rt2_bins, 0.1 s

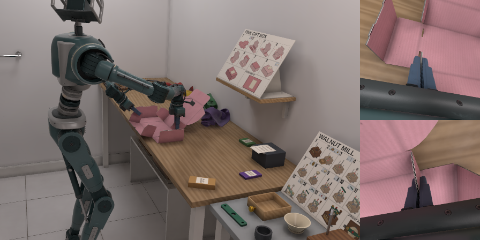R 523 -113 853, 4 0 -100, 0 -100 0, 2. L 374 113 869, 74 -2 -67, -2 -100 0, 2. Base. Camera -277 -1863 1586, 40 85 -34, 91 -40 6

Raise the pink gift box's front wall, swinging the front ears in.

0 126 128 128 128 122 129 255 133 128 128 129 146 127 254 128 128 128
